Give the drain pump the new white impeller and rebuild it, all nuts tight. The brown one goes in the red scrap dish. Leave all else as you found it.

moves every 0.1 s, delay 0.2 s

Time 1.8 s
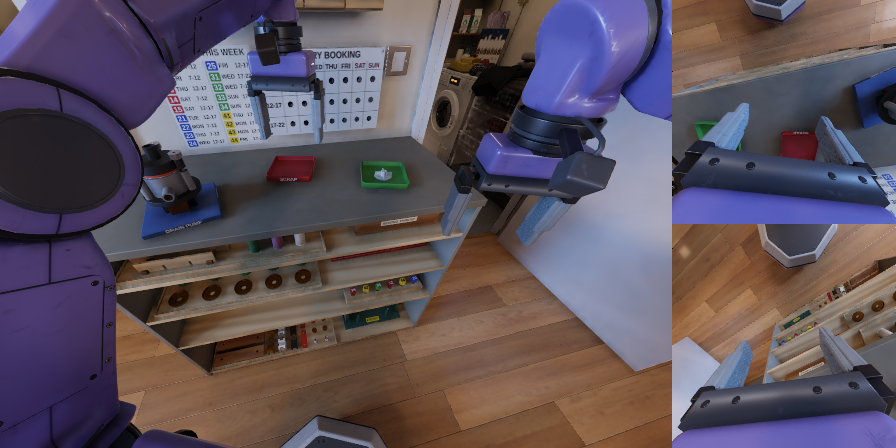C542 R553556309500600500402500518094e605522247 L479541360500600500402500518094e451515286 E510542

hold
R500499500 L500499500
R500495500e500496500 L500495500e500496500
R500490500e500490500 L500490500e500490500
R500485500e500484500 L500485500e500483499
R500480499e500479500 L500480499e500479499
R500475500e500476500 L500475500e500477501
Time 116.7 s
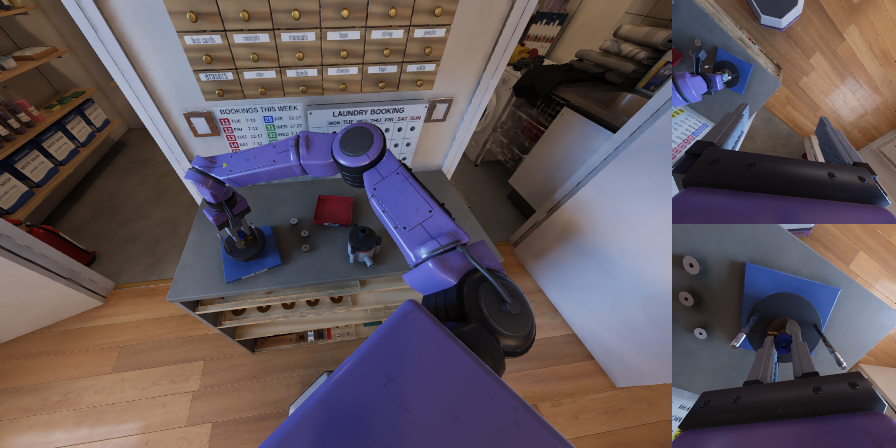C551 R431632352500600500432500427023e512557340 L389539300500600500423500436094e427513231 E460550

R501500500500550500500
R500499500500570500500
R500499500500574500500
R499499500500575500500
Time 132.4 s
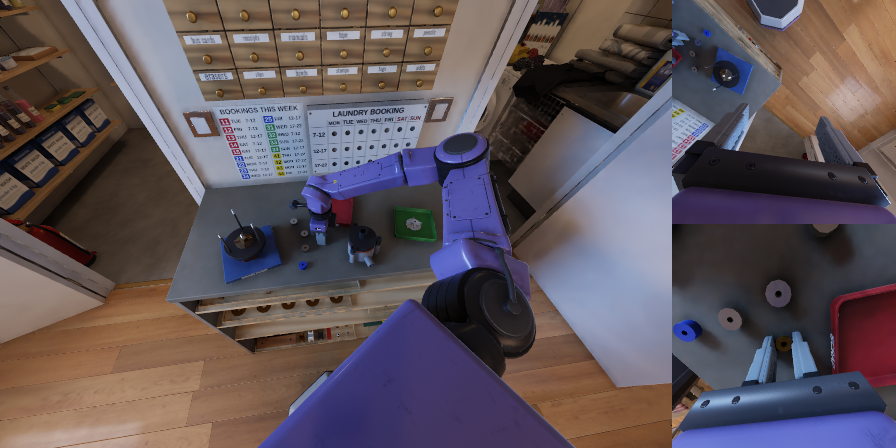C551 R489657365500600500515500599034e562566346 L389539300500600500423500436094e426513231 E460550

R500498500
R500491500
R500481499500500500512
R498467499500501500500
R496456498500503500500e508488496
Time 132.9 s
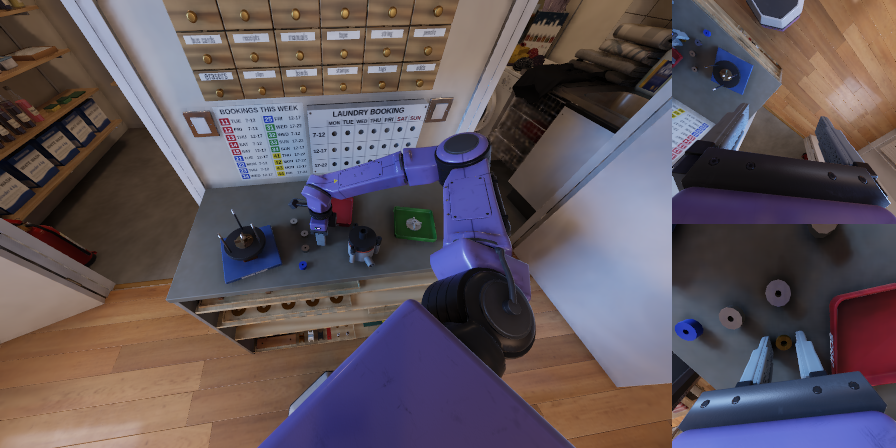C551 R489655365500600500515500599034e563565346 L389539300500600500423500436094e427513231 E460550

R490445498500505500500e502486497
R483440496500505499500
R473439494500505499500
R464443491500505500500
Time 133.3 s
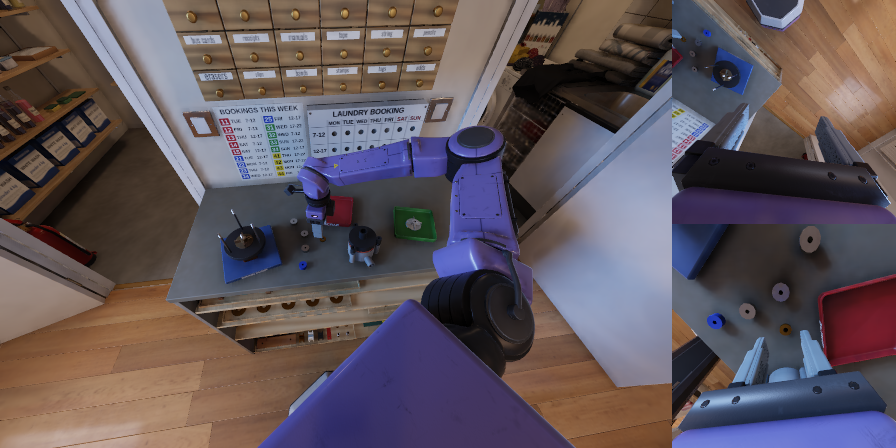C551 R487640365500600500519500598046e565561345 L389539300500600500423500436094e426513231 E460550

R455450489500505500500
R448456487500505500500
R442465486500505500500
R439473485499505500500
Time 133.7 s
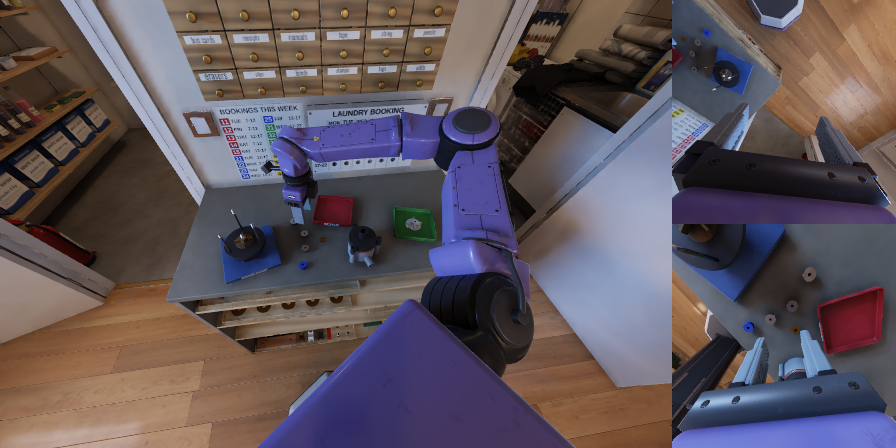C551 R474620362500600500525500597046e558553345 L389539300500600500423500436094e426513231 E460550

R436482485499505500500
R435488485500505500500
R436496485501505501500
R441504486501505501500
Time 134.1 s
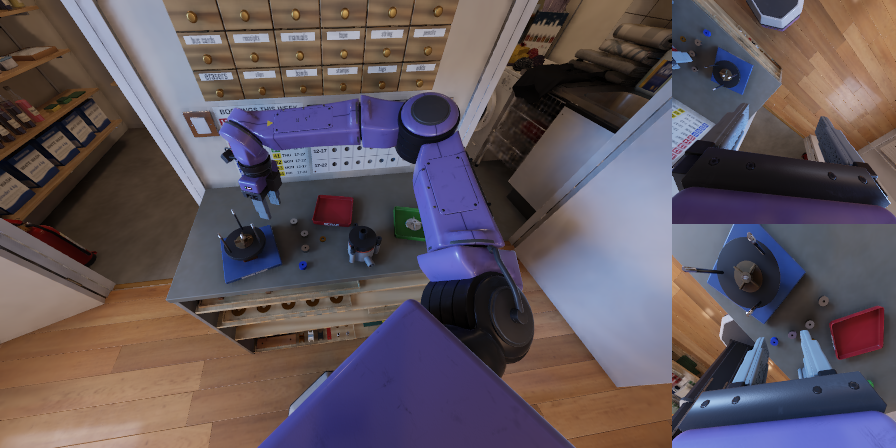C551 R453611357501600499531500595046e538548344 L389539300500600500423500436094e427513231 E460550

R453512489500505501500
R467516493500505501500
R483514497
hold
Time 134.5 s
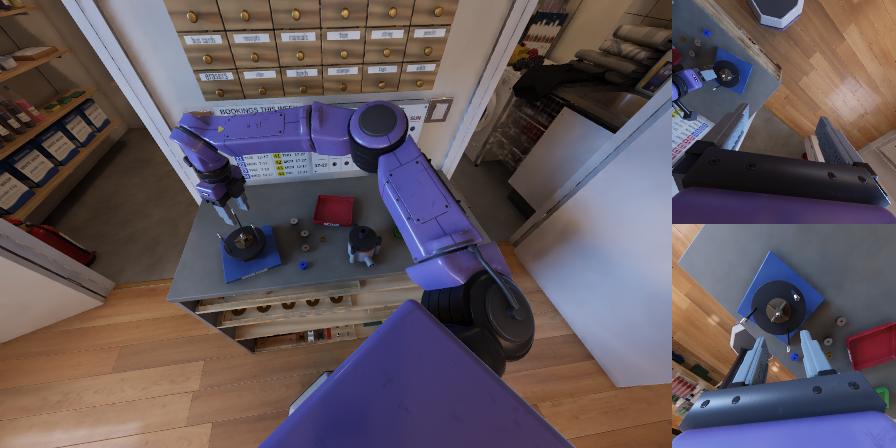C550 R434612352501600499536500593046e518549340 L389539300500600500423500436094e427513231 E460550

R499502501
hold
hold
R499509500
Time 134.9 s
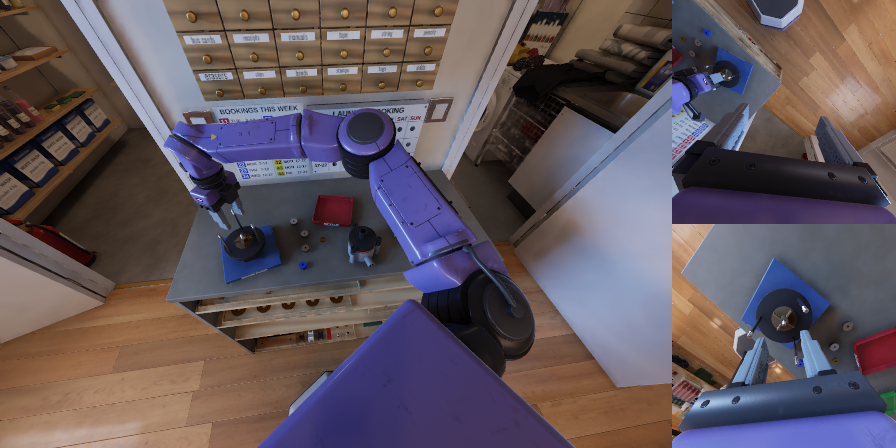C551 R431615352500600500538500592046e513551338 L389539300500600500423500436094e426513231 E460550

R499519500
R500530500
R500534500
R501536500
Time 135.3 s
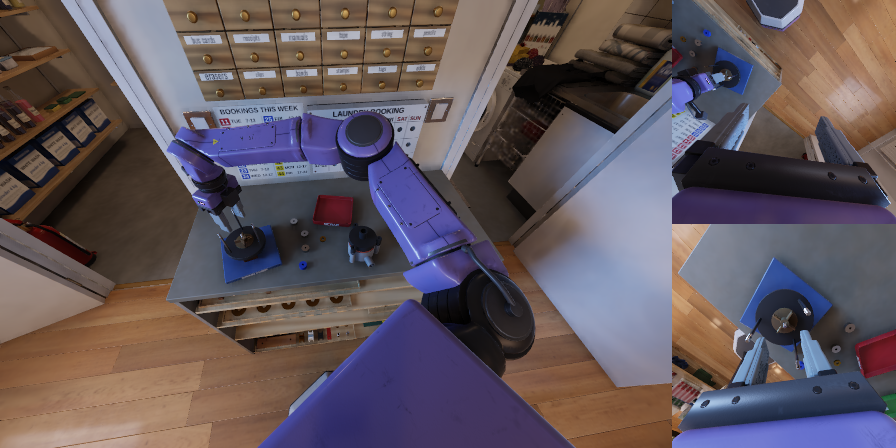C551 R430619352500600500538500592046e513553339 L389539300500600500423500436094e427513231 E460550

R500534500
R500530500
R500524500
R500517500
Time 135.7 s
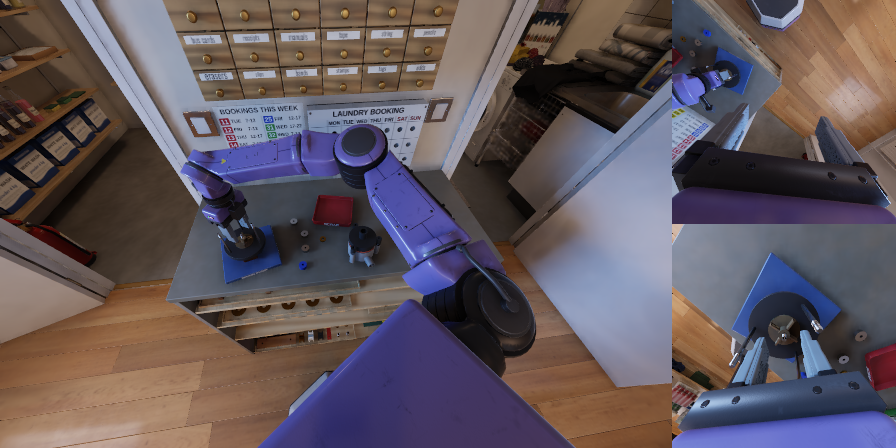C551 R430631352500600500538500592046e512558340 L389539300500600500423500436094e427513231 E460550

R500512500
hold
hold
hold
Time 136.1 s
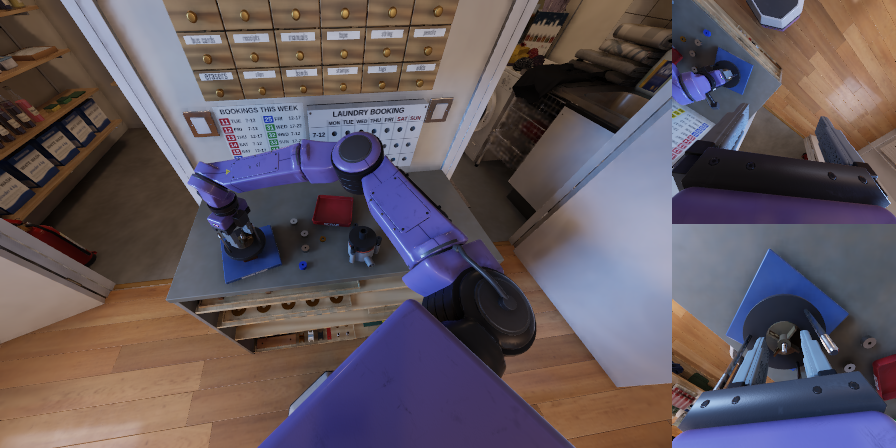C551 R430637352500600500538500592046e511562340 L389539300500600500423500436094e427513231 E460550

R500500500500500500460
R500500500500500500460
R500500500500500500469
hold
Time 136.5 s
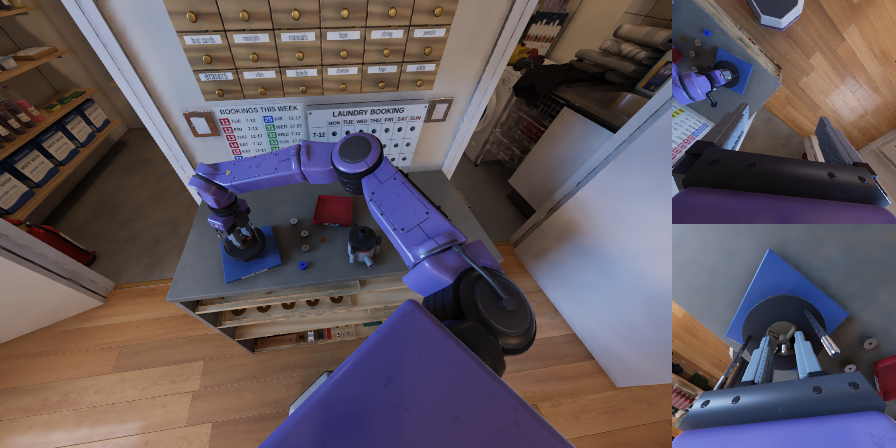C551 R430637352500600500538500592031e511562340 L389539300500600500423500436094e426513231 E460550

R500498500
R500490500
R500479500
R500463500
R500450499
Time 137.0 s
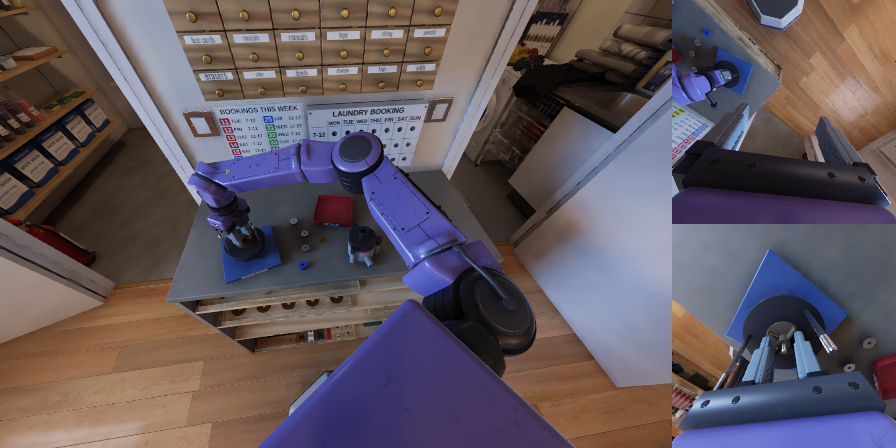C551 R430636352500600500538500592030e511562340 L389539300500600500423500436094e427513231 E460550

R500440499
R503438501
R516450510
R532467521
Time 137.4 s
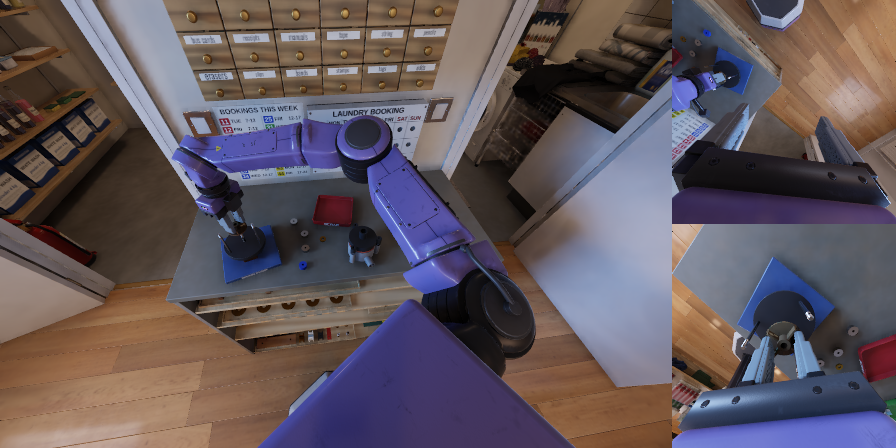C551 R430618352500600500538500592030e513554339 L389539300500600500423500436094e427513231 E460550

R547487531
R554500535
R555510537
R554515535
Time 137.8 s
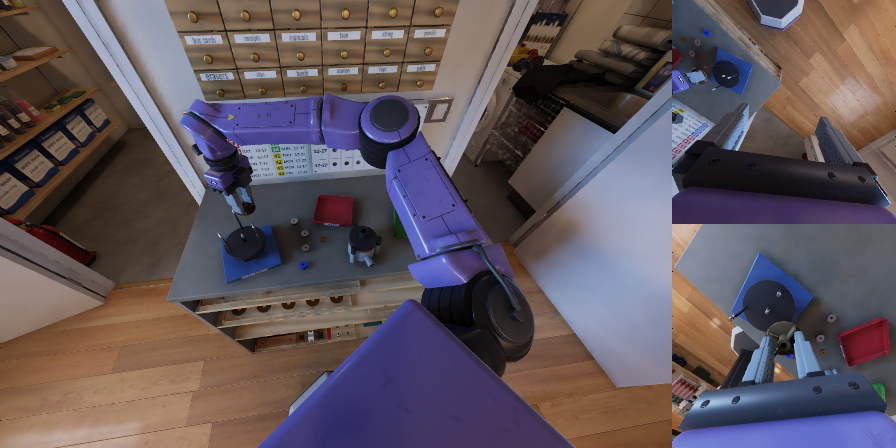C550 R442607359500600500538500592030e522547341 L389539300500600500423500436094e427513231 E460550

R553518535
R553519534
R553521534
R552523534
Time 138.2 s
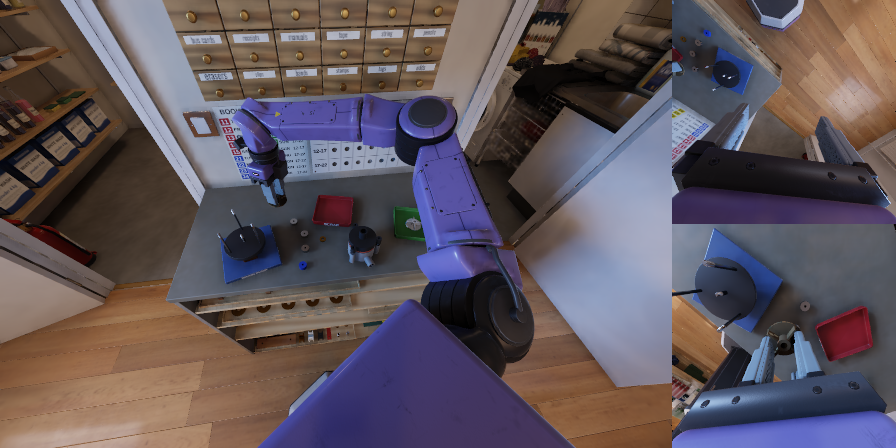C551 R460613371500600500538500592030e538549345 L389539300500600500423500436094e427513231 E460550

R551526534
R550529533
R548532531
R546534530
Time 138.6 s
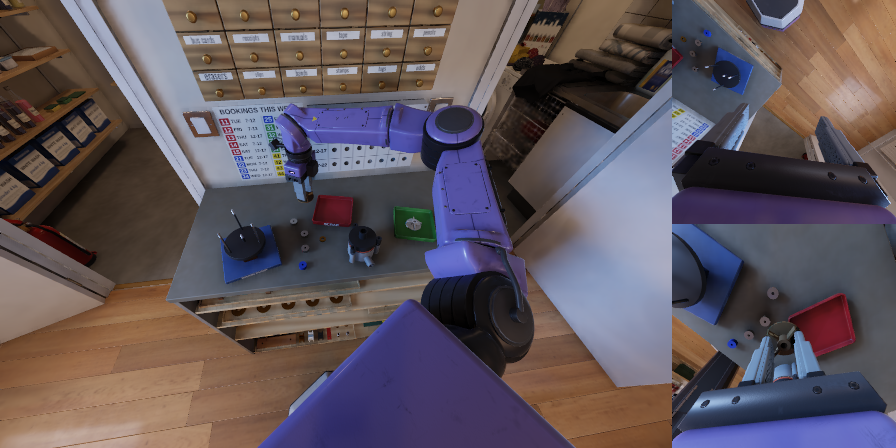C551 R478621383500600500538501592030e551553346 L389539300500600500423500436094e426513231 E460550

R542537527
R536538523
R524536516
R515531510
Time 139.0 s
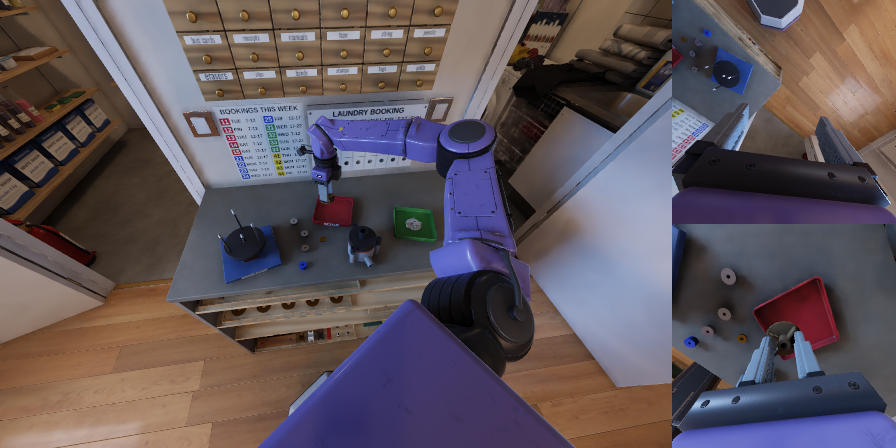C551 R494633393500600499538501592030e560559346 L389539300500600500423500436094e426513231 E460550

R506520504
hold
hold
hold
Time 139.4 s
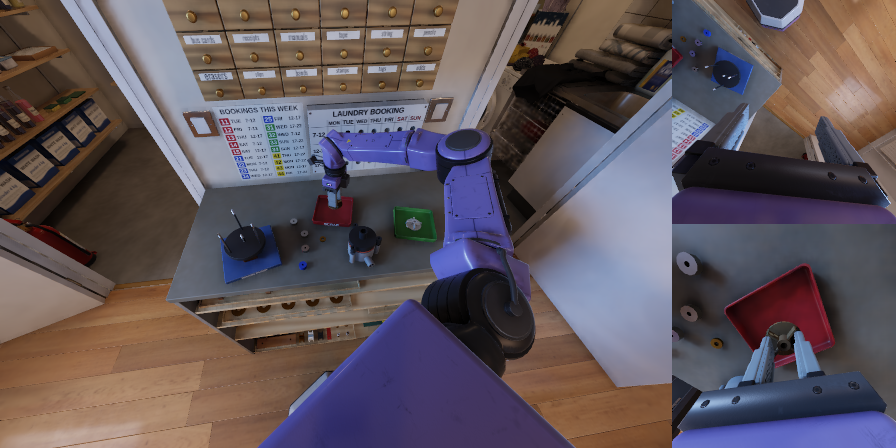C551 R500643397500600500538500592030e562563346 L389539300500600500423500436094e427513231 E460550

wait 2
R497511501
R496522501
R496529501
R498526501
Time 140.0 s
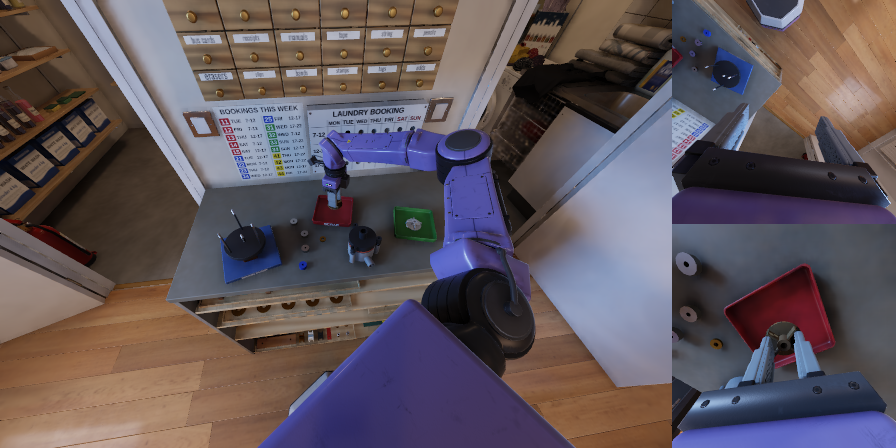C551 R500644397500600500538500592030e562564346 L389539300500600500423500436094e426513231 E460550

R499516500
hold
hold
R500500500
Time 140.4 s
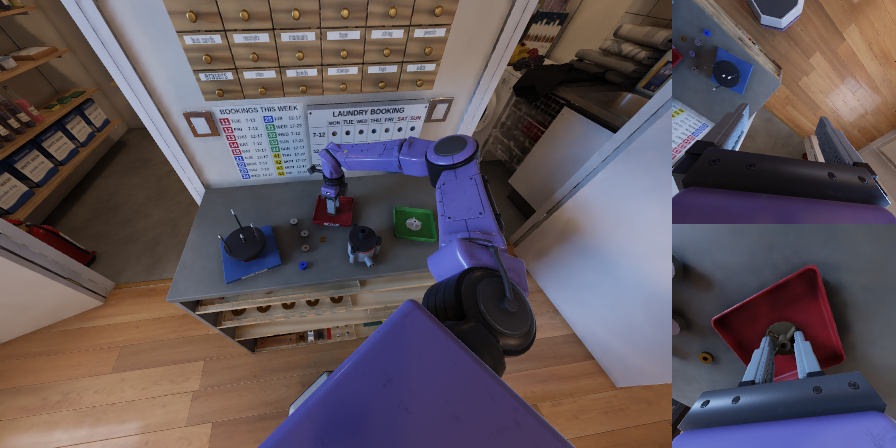C551 R499653397500600500538500592030e559567347 L389539300500600500423500436094e427513231 E460550

R500500500
R500500500500500500516
hold
hold
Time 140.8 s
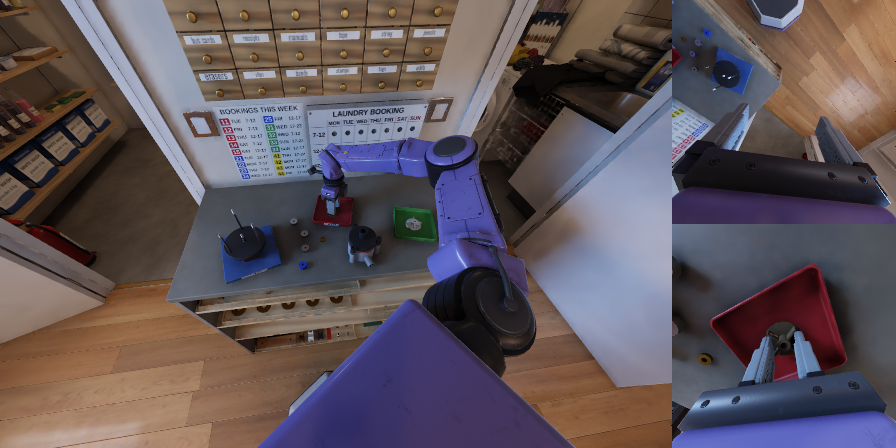C551 R499653397500600500538500592030e559567348 L389539300500600500423500436094e426513231 E460550

hold
R500498500
R500489500
R502479500500501500500
R515470496500505500500
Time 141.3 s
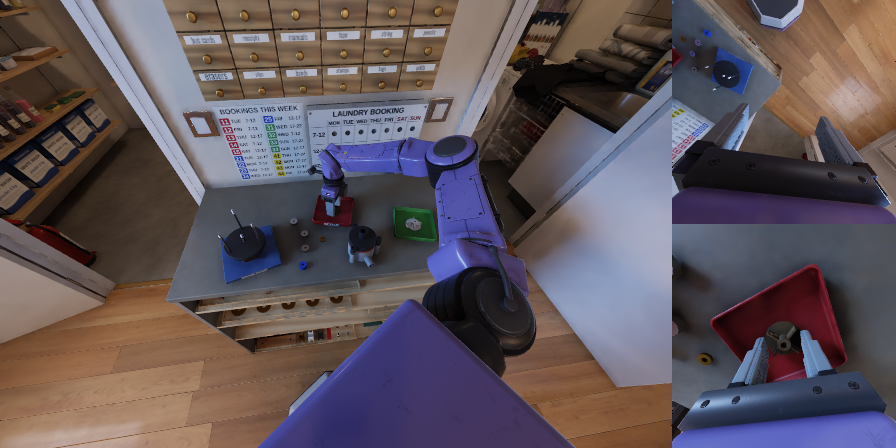C551 R499653397500600500538500592046e559567347 L389539300500600500423500436094e426513231 E460550

R531469492500509500500
R550473488500512500500
R561479485500512500500
R569486484499512499500
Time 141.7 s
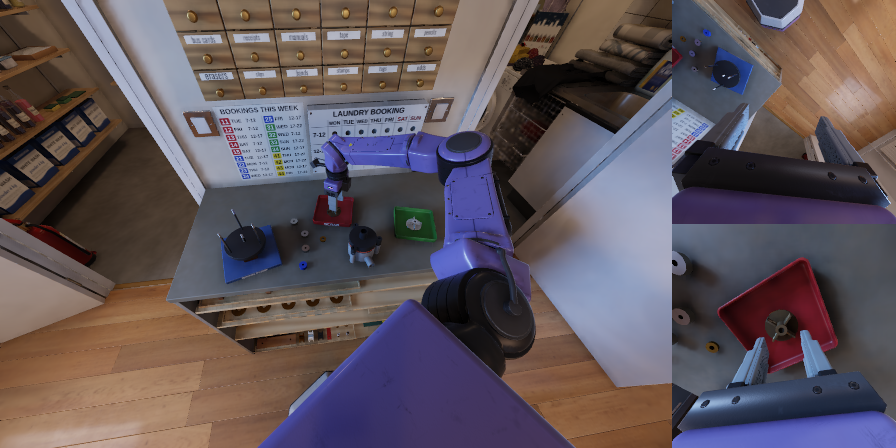C551 R503645396500600500542500591046e565564345 L389539300500600500423500436094e427513231 E460550

R570490483499513499500
R571494483499513499500
R571497482500513499500
R571500482500512499500e543541454
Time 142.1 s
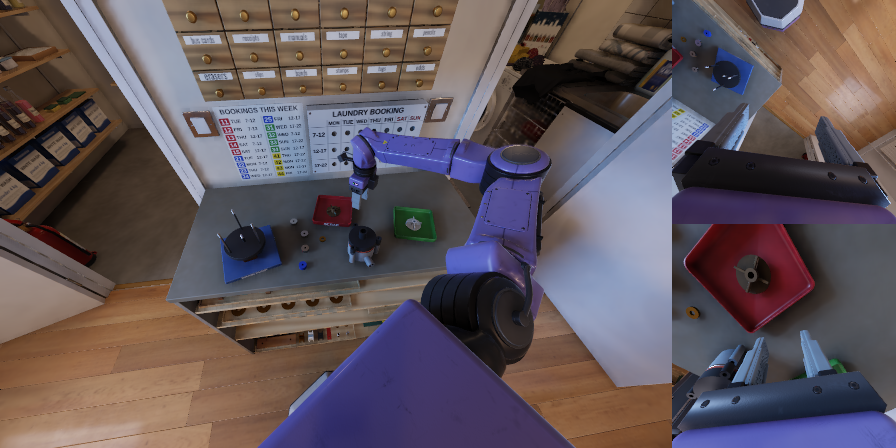C551 R525638391500600500555500583046e586567336 L389539300500600500423500436094e426513231 E460550

R571503482499513499500
R570507484499513499500
R564510485499513499500
R551515488500513499500
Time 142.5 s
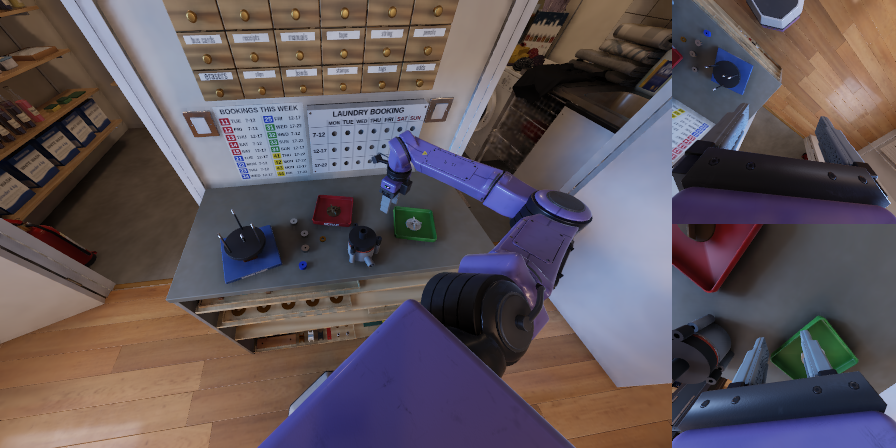C551 R549638385500600500567500574046e602581320 L389539300500600500423500436094e426513231 E460550

R537518491500512499500
R520514495500508499500
R509508498
hold
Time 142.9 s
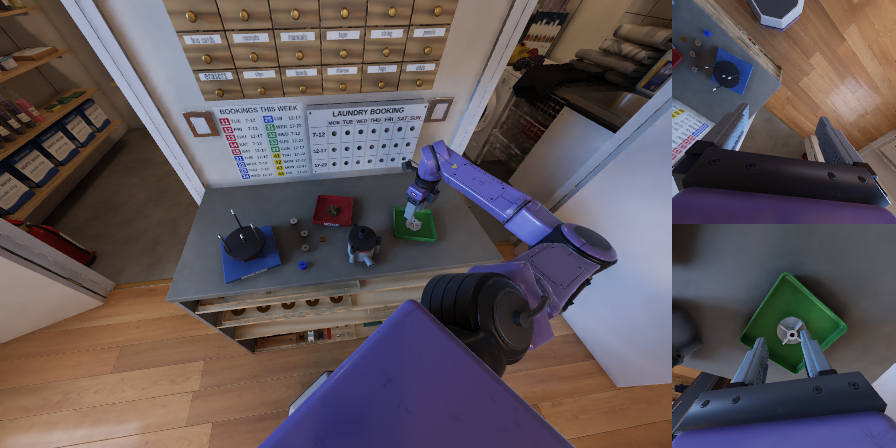C551 R568642380500600500578500563046e608589307 L389539300500600500423500436094e426513231 E460550

hold
hold
R501508501500501500500
R501516503
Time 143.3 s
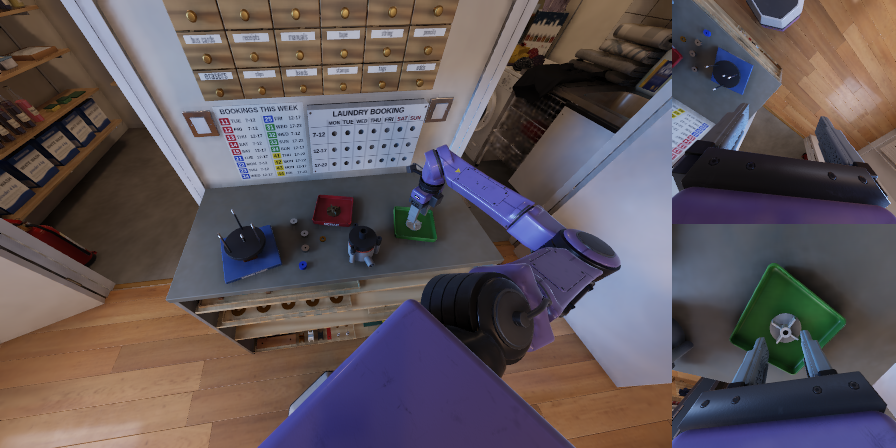C551 R570644380500600500580500560046e609589305 L389539300500600500423500436094e426513231 E460550

R501521503
R500520502
R500515500
R500510499
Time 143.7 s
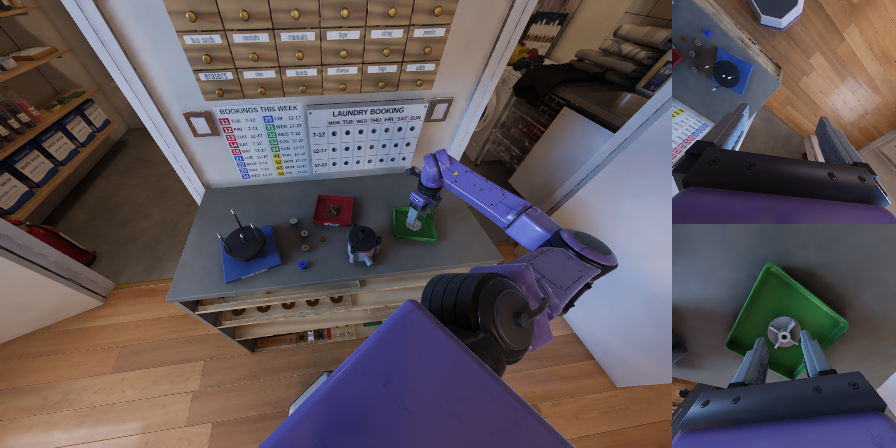C551 R570648381500600500581500559046e608590306 L389539300500600500423500436094e426513231 E460550

R500505499
R500502500500500500460
R500501500500500500460
R500500500500500500460
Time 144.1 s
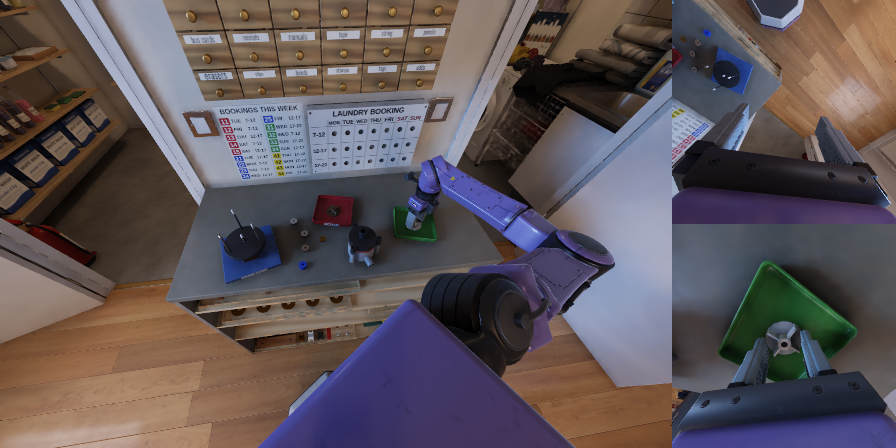C551 R570653381500600500581500559046e608591306 L389539300500600500423500436094e426513231 E460550

hold
R500499500
R500495500
R499489500
R493478498
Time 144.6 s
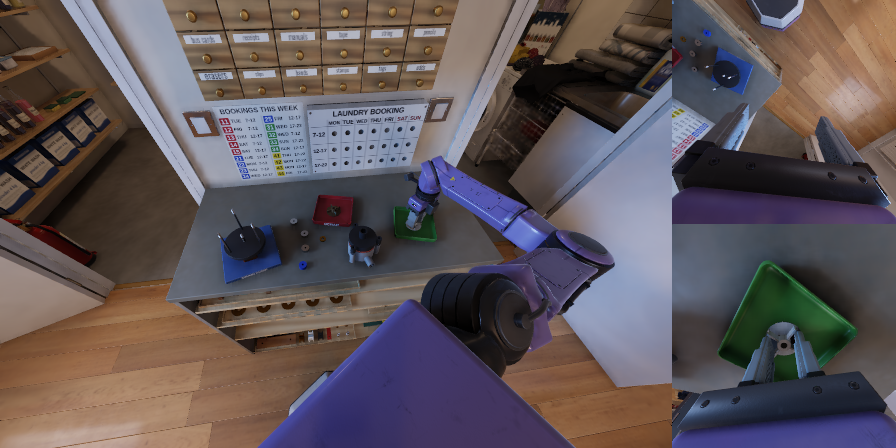C551 R570653381500600500581500559030e608591306 L389539300500600500423500436094e426513231 E460550

R484469496
R468462493
R455461490
R444463488
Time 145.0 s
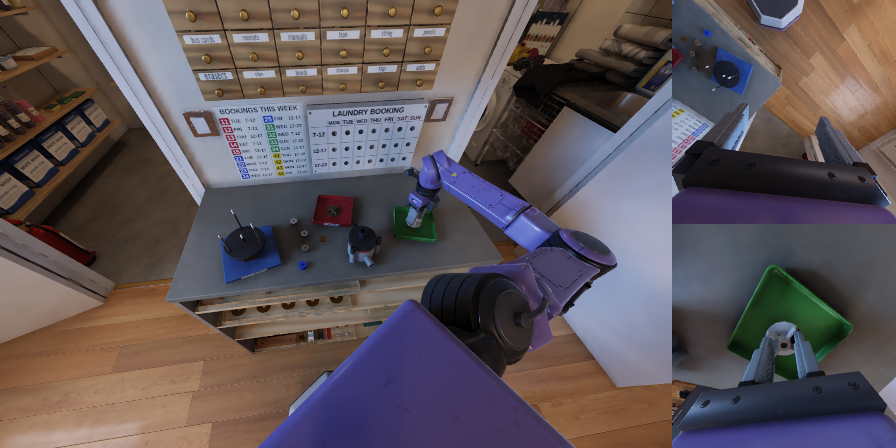C551 R568647380500600500581500559030e608590306 L389539300500600500423500436094e426513231 E460550

R439466487
R436469487
R435471486
R435474486
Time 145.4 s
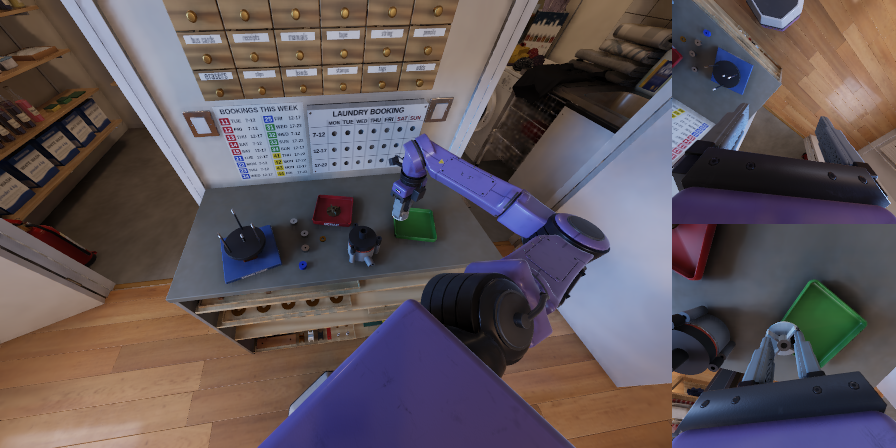C551 R551634377501600500581499559030e606585313 L389539300500600500423500436094e426513231 E460550

R434475486
R434477486
R433478486
R432479486
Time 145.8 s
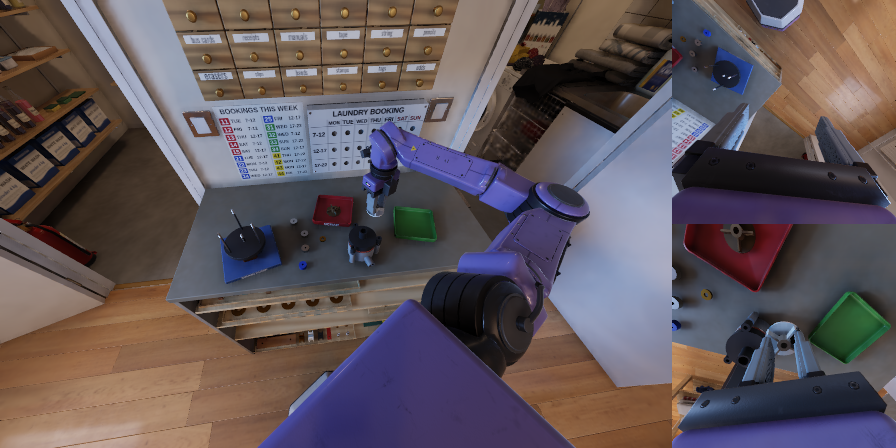C551 R528624372501600500580499559030e598576326 L389539300500600500423500436094e426513231 E460550

R431479486
R431481486
R431482486
R431483486
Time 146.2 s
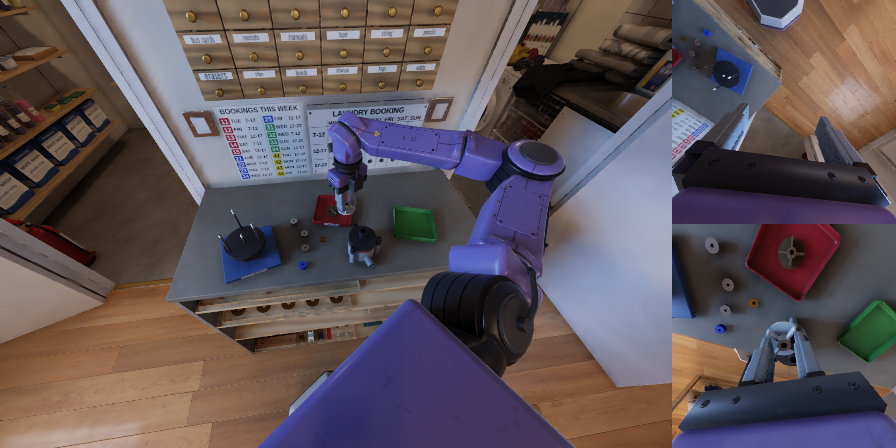C551 R505617367501600500580499559030e583562337 L389539300500600500423500436094e426513231 E460550

R430484486
R430486485
R429488485
R429490486
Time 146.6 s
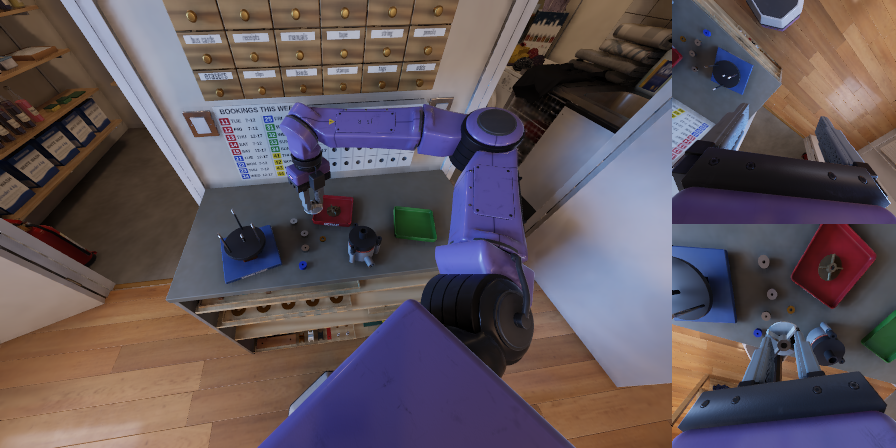C551 R481611362501600500581499559030e562552343 L389539300500600500423500436094e426513231 E460550

R429492486
R429495486
R430500486
R436512487
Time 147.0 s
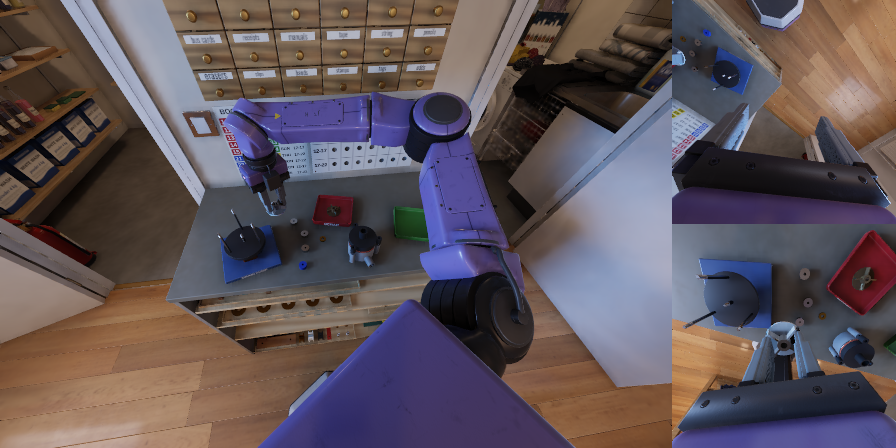C551 R457607357501600500581499559030e539547344 L389539300500600500423500436094e427513231 E460550

R446524490
R466538494
R484545499
R497543501
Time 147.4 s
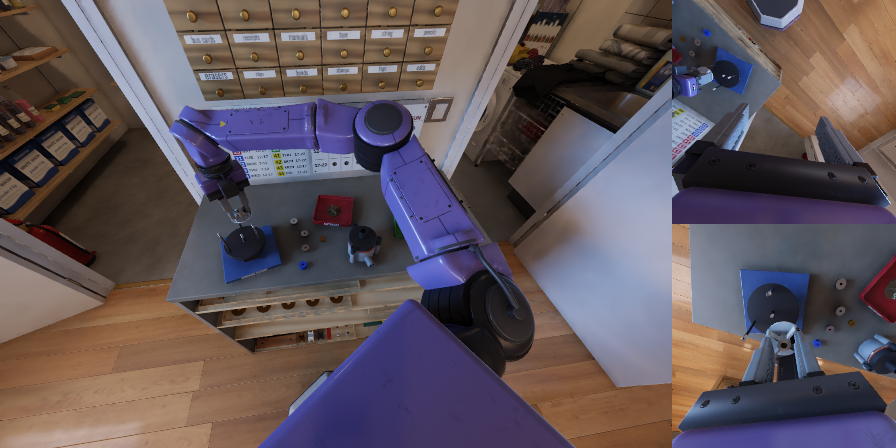C550 R435610352501600500580499559030e517550340 L389539300500600500423500436094e427513231 E460550

R500534502
R500520501
hold
hold
